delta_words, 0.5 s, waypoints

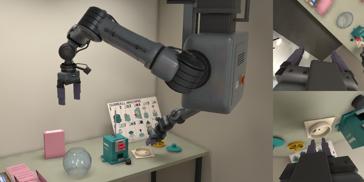R 90 779 1928, -43 78 46, -86 -19 -48, 23. L -285 371 1408, 0 100 0, 45 0 89, 94. Base. Camera 864, 0 23 97, 100 -1 0

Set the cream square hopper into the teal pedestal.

R right 9 down 21 away 32 ccw 7 tipright 13 L right 0 B500500500
